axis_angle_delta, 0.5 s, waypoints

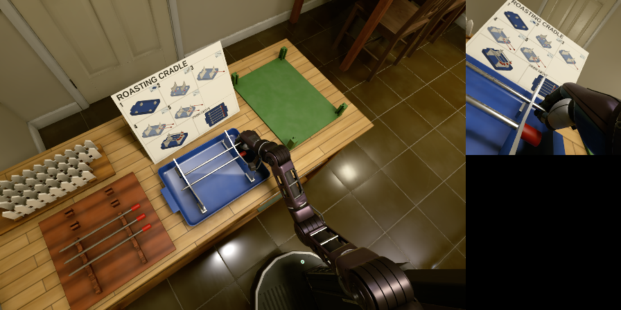R 153 -692 840, 25 -29 -93, 16 -93 33, 0, tips 13 42 101, 20 42 105, 5 39 102, -8 36 47, -18 35 42. Base. Camera 375 -308 1695, -20 -37 -91, -94 35 6

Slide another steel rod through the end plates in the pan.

position: 0.7 0.2 0.0; thumb: 0.4 2.4 -1.5; index: -0.5 -1.5 -0.8; middle: -0.1 -1.0 -0.6; ring: 0.0 0.0 0.0; little: 0.1 -0.1 0.1
base: 0.0 0.0 0.0
